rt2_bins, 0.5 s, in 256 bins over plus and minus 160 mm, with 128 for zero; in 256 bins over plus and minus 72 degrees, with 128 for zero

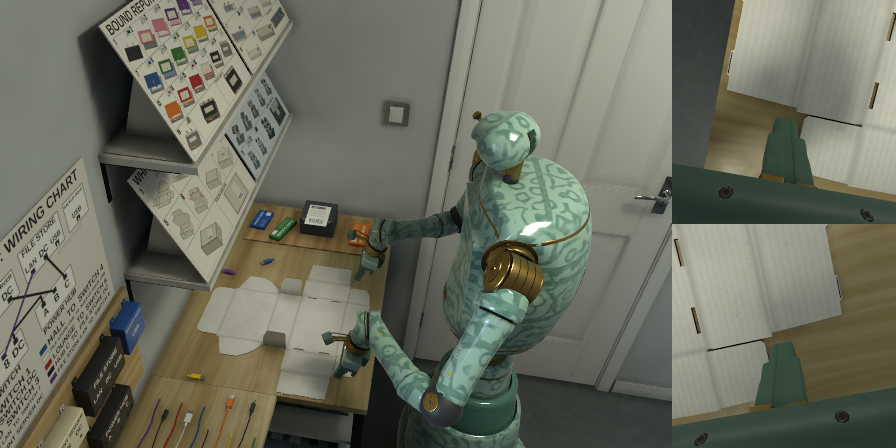R 400 -208 40, 33 -2 -94, -4 -100 0, 0. L 417 189 39, 33 0 -95, -5 -100 -1, 0. Base. Camera 362 1271 1375, 6 -79 -61, -99 -12 5

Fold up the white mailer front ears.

0 128 129 116 128 128 128 254 128 126 116 128 128 128 255 128 128 128
